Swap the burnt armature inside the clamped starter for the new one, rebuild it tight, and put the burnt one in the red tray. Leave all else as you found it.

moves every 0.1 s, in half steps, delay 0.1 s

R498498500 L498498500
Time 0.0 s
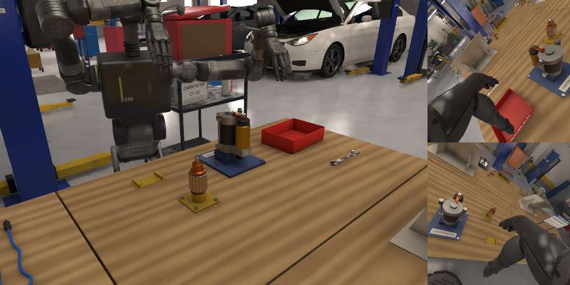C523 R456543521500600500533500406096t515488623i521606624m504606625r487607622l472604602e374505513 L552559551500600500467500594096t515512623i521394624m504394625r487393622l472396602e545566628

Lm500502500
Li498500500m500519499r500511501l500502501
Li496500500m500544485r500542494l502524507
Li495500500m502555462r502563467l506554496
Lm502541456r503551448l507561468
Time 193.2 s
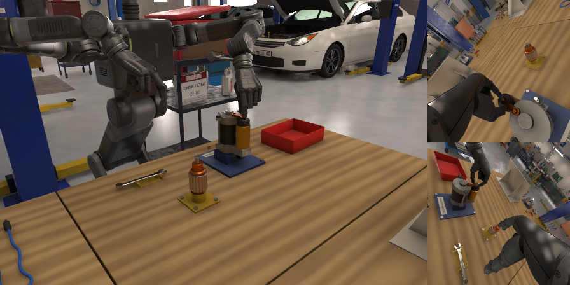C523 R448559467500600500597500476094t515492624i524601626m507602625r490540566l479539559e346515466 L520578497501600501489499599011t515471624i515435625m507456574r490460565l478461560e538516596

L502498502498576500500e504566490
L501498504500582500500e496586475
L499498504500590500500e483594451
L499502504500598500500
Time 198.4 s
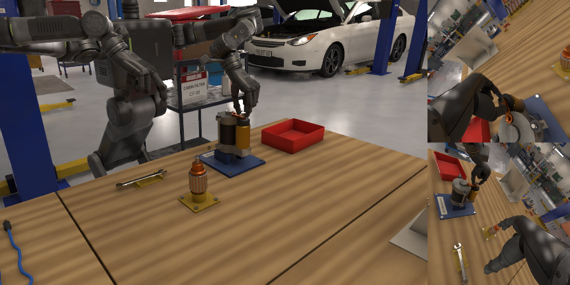C523 R448559467500600500597500476094t515492624i524601626m507602625r490540566l479539559e346514467 L520578497501600501440500580011t515471624i515435626m506457573r490460565l478461559e535513589

L502500500500580502500
L502498500498576502500
L502498502498576502500
L500498502498576500500
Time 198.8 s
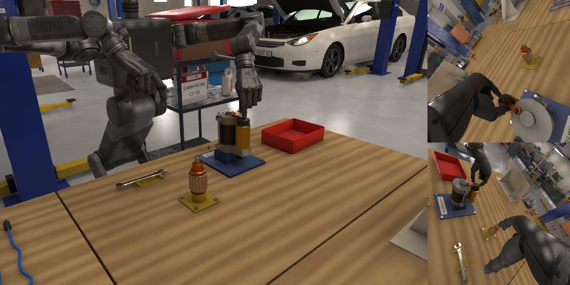C523 R448559467500600500597500476094t515492624i524601626m507602625r490540566l479539559e346513467 L520578497500600501497499600011t515471624i515435626m506456574r490460566l479461559e538517596

L500498502498578500500e499572482
L500498502500586500500e490588464
L501500504500592500500e477582440
L500498502500602498500
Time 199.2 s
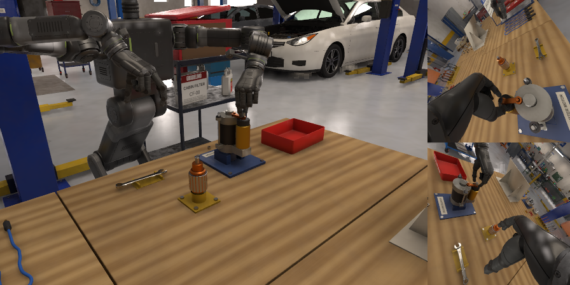C523 R448559468500600500597500476094t515492624i524601626m507602625r490540566l479539559e346514466 L520578497500600500552500585011t515471624i515435626m506456574r490460566l479461559e538531593

L498500502500610498500t500497500i501504500
L498498502500610500500t500495500i501506500
L500496502500604500500t500495500i501506500
L499496504500574498500t500495500i501506500
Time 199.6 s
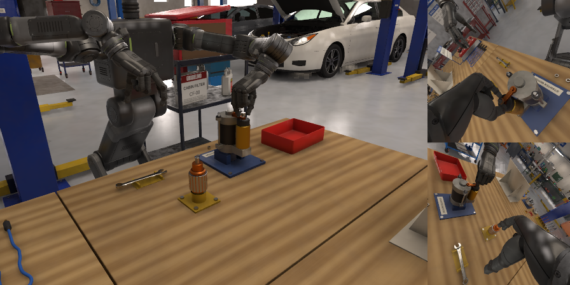C523 R448559467500600500597500476094t515492624i524601626m507602625r490540566l479539559e346514467 L520578497500600500594500535008t515470624i515437626m506456574r490460566l479461559e528536573

L499496504500534498500t500495500i501506500
Lt500500499i500506500
L501496504500498498500t500495498i500505498
L501498504500470498500t501490497i502511496m500500498r500499498l500500498
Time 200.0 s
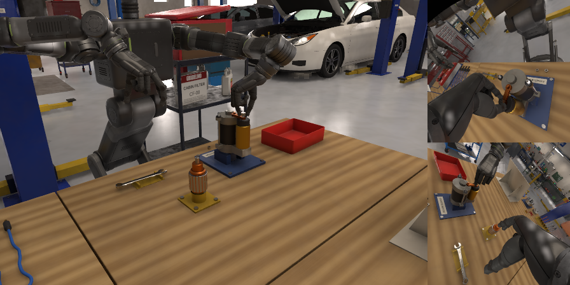C523 R448559467500600500597500476094t515492624i524601626m507602625r490540566l479539559e346514466 L520578497499600500600501493003t515467625i516442627m506456574r490460566l479461559e519533562

L502498502500432498500t501484495i503515493m500500497r500500497e560520580
L503498505500404498500m500500497r500500497l501500497
L501498504498390500500i502515494m500500497r500500497
L501496504498390500500t503486496m500500497r500500497l501499498e550506603
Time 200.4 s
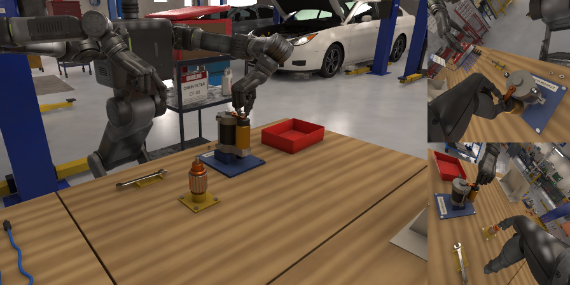C523 R448559467500600500597500476094t515492624i524601626m507602625r490540566l479539559e346514466 L520578496501600501597499524001t514466624i517443626m506456572r490460564l479461558e529536575

L501496504498396502500m500500497r500500497l500500498
L502496502498402502500t504487496m500500497r500500497l500500498
L502496502498408500500e518470551
L499496504498412500500m500500497r500499497l500499498
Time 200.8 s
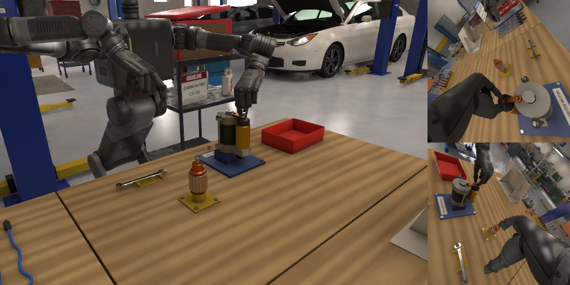C523 R448559467500600500597500476094t515492624i524601626m507602625r490540566l479539559e346514467 L520578497500600501546499589000t514465624i517442626m506456568r490460560l479460554e537536593

L499496504498412500500e504480511
L501498504500412500500t504487496m500500497l500499498
L499496504500408500500
L499496504500398498500m500499498r500499499l500499499
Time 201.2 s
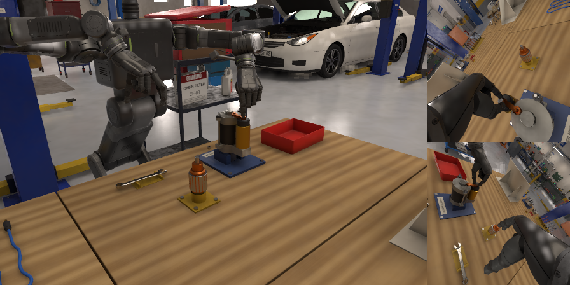C523 R448559467500600500597500476094t515492624i524601626m507602625r490540566l479539559e346514466 L520578496500600501485499599001t514464624i517442626m506456565r490459557l479459552e539532596

L499498504500390498500
L499496504500384498500
L499496504500384498500t501488496r499499499e456496406
L497498504500384498500e448490405
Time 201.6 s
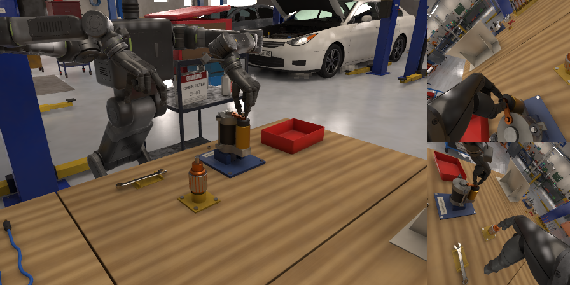C523 R448559467500600500597500476094t515492624i524601626m507602625r490540566l479539559e346514467 L520578497499600500420499560001t517465624i517442626m506455563r490458557l478459551e534531584

L497498504500384498500e442468408
L499498504502386498500e435446413
L499496504502384498500e426442415
L500496502500384500500e427470426
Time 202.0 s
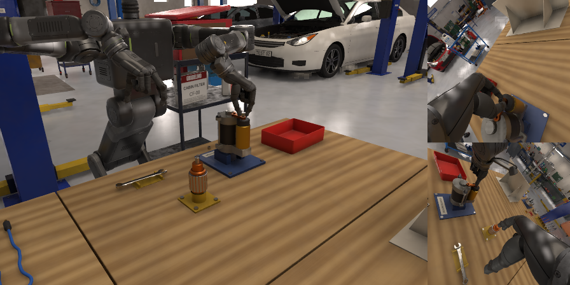C523 R448559467500600500597500476094t515492624i524601626m507602625r490540566l479539559e346514466 L520578497499600500402499482001t517465624i517442626m506455563r490458556l478458551e523525566

L499496504500386500500e426488432
L499496504500418500500e443492452
L500496502500462498500
L499496504500492500500
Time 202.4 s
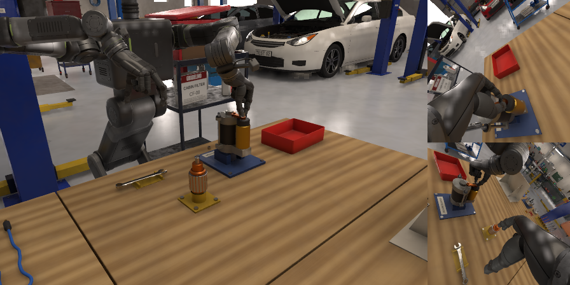C523 R448559467500600500597500476094t515492624i524601626m507602625r490540566l479539559e346514466 L520578497500600500441500419001t516465624i517442626m506455563r490458556l478458551e509520553

hold
hold
hold
L500500502
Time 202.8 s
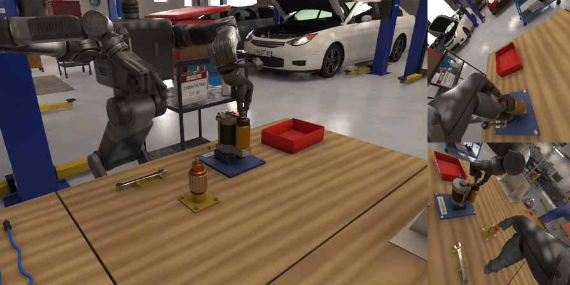C523 R448559467500600500597500476094t515492624i524601626m507602625r490540566l479539559e346514466 L520578497500600500445500417001t516465624i517443626m506455563r490458556l478458551e508520553

L498500500
hold
hold
hold
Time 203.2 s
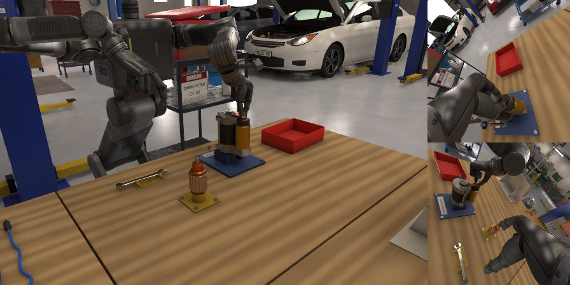C523 R448559467500600500597500476094t515492624i524601626m507602625r490540566l479539559e346514466 L520578496500600500444500417001t516465624i517442626m506455563r490458556l478458551e507520552

L498476502e494478499
L498456502500502500500e493462503
L493454509498514500500e508460511
L487470518500526500500t500487496i502517493r500499500e523468524
